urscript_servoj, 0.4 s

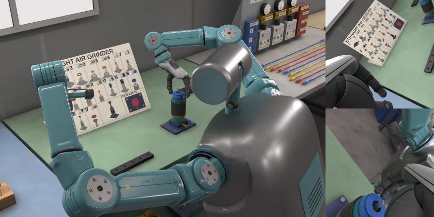R joints 144 33 -122 78 145 -115 -138, 501 -252 150, 0 1 -100, -100 3 0, 53, tips 15 13 124, 24 81 125, 7 81 125. L joints 153 68 -90 94 119 -92 -9, 490 329 292, 0 1 -100, -71 71 0, 3, tips 15 -34 124, 16 -60 126, 6 -44 74. Torso joints 115. Base. Camera -257 964 861, 50 -73 -48, -83 -56 -1
servoj([2.5133, 0.5718, -2.1315, 1.3565, 2.5230, -2.0048, -2.4128]) # right
rq_move(113) # right
set_thumb([0.015, 0.013, 0.124]) # right
set_index([0.024, 0.081, 0.125]) # right
set_middle([0.007, 0.081, 0.125]) # right
servoj([2.6635, 1.1890, -1.5630, 1.6453, 2.0778, -1.6080, -0.1498]) # left
rq_move(247) # left
set_thumb([0.015, -0.034, 0.124]) # left
set_index([0.016, -0.060, 0.126]) # left
set_middle([0.006, -0.044, 0.074]) # left
set_torso([0.115])
set_base([0.000, 0.000, 0.0000])

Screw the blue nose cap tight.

servoj([2.5120, 0.5754, -2.1307, 1.3588, 2.5245, -1.9986, -2.3994]) # right
rq_move(183) # right
set_thumb([0.015, 0.022, 0.124]) # right
set_index([0.024, 0.074, 0.125]) # right
set_middle([0.007, 0.073, 0.125]) # right
rq_move(246) # left
set_base([0.000, 0.000, 0.0002])
